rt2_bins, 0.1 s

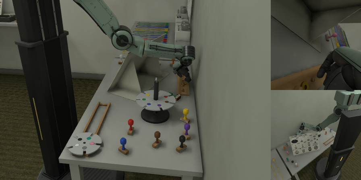R 477 474 44, 24 38 -89, -84 54 0, 22, tips 22 27 129, 22 85 131, 8 52 90, -13 48 80. Base. Camera 962 -879 728, -46 75 -47, 86 52 0

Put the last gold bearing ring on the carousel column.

0 128 129 124 128 128 128 206 128 128 128 128 128 128 128 128 128 128 128 128 128 128 128
